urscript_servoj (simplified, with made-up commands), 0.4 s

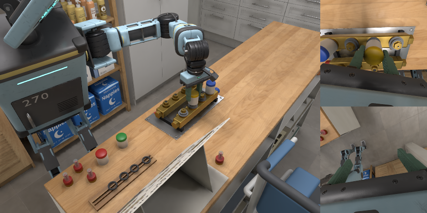R joints 40 133 6 116 -42 92 -157, 307 -394 345, 0 0 -100, 0 -100 0, 110. L joints 125 84 -97 108 -87 95 20, 409 481 123, 0 0 -100, -7 -100 0, 41. Torso joints 439. Base. Camera 989 -93 763, -62 43 -65, 59 80 -3
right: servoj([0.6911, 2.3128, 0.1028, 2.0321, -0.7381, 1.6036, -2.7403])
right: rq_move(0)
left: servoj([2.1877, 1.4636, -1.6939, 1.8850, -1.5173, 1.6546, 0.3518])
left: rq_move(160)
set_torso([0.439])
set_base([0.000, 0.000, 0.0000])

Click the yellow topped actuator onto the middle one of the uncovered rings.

left: servoj([2.1614, 1.4670, -1.7043, 1.8897, -1.5326, 1.6201, 0.3519])
left: rq_move(183)
set_base([0.000, 0.000, 0.0001])
